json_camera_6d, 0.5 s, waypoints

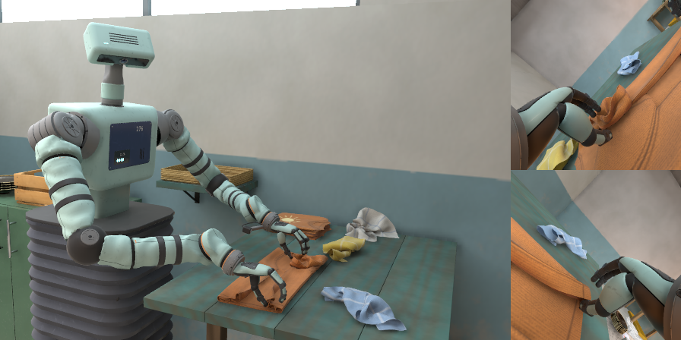R 43 312 1144, 41 91 -5, 82 -39 -43, 36, tips 13 15 104, 18 64 105, 3 63 105. L 127 254 1448, 38 92 -10, -76 37 53, 35, tips 13 -16 104, 18 -63 105, 3 -63 105. Base. Camera 1324, 3 -99 -16
{"right": {"position": [0.043, 0.312, 1.144], "rotation": [0.410, -0.137, 0.902, 0.815, -0.389, -0.429], "gripper": 0.036, "thumb": [0.013, 0.015, 0.104], "index": [0.018, 0.064, 0.105], "middle": [0.003, 0.063, 0.105]}, "left": {"position": [0.127, 0.254, 1.448], "rotation": [-0.525, 0.126, -0.842, -0.761, 0.375, 0.530], "gripper": 0.035, "thumb": [0.013, -0.016, 0.104], "index": [0.018, -0.063, 0.105], "middle": [0.003, -0.063, 0.105]}, "base": [0.000, 0.000, 0.000]}

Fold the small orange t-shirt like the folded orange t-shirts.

{"right": {"position": [-0.005, 0.297, 1.164], "rotation": [0.408, -0.135, 0.903, 0.912, 0.012, -0.411], "gripper": 0.036, "thumb": [0.013, 0.015, 0.104], "index": [0.018, 0.064, 0.105], "middle": [0.003, 0.064, 0.105]}, "left": {"position": [0.068, 0.250, 1.462], "rotation": [-0.457, 0.131, -0.880, -0.889, -0.044, 0.455], "gripper": 0.035, "thumb": [0.013, -0.016, 0.104], "index": [0.018, -0.064, 0.105], "middle": [0.003, -0.063, 0.105]}, "base": [0.000, 0.000, 0.000]}
